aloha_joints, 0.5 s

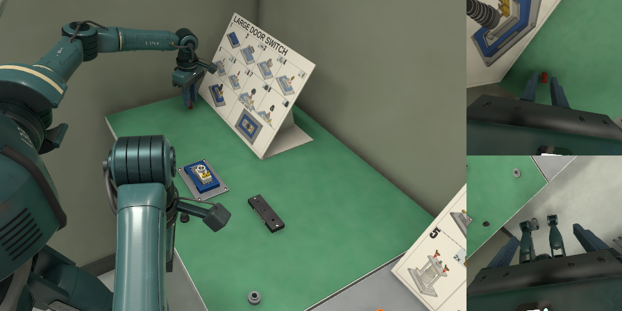R joints 88 31 -61 120 -77 115 -88, 337 -102 229, 0 0 -100, 0 -100 0, 110. L joints 76 88 -88 67 -85 79 -57, 345 665 33, 0 0 -100, -57 -82 0, 26. Torso joints 381. Base. Camera 415 -424 721, 5 76 -65, 100 -6 1
[1.325, 1.538, -1.540, 1.167, -1.490, 1.373, -0.988, 0.23, 1.531, 0.538, -1.058, 2.094, -1.340, 2.009, -1.541, 1.00, 0.381, 0.000, 0.000, 0.000]

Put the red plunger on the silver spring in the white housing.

[1.324, 1.537, -1.541, 1.166, -1.490, 1.372, -0.989, 0.00, 1.531, 0.538, -1.058, 2.094, -1.340, 2.009, -1.541, 1.00, 0.381, 0.000, 0.000, 0.000]
